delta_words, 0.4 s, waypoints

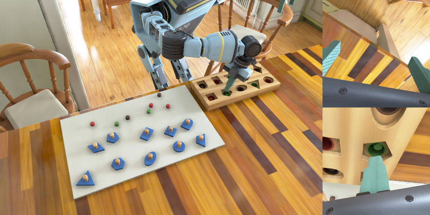R 299 788 828, -28 94 -18, 70 8 -71, 0. L 630 609 1238, 0 100 0, 73 0 69, 110. Base. Camera 853, 0 74 67, 100 0 0

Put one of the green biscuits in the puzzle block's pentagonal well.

R right 1 up 3 near 3 tipnear 7 ccw 13 tipleft 9 open 1 L up 1 tipaway 0
